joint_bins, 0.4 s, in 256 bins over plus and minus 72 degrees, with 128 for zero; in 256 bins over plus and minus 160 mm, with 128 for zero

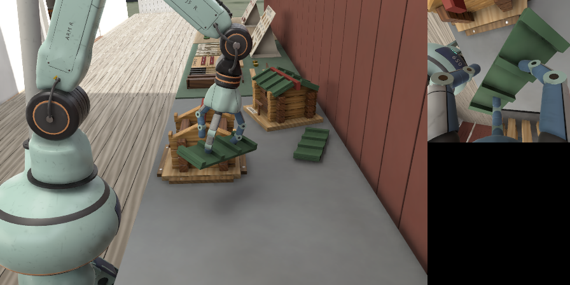R joints 21 9 117 4 59 43, 315 -122 178, -21 9 -97, 38 -91 -16, 80, tips 0 -45 146, 45 21 146, -46 21 146. Torso joints 264. Base. Camera -27 -947 604, 34 83 -43, 92 -40 -5

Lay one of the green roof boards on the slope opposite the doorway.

104 133 110 132 149 118 118 128 128 128 128 128 128 128 128 128 128 128 128 128
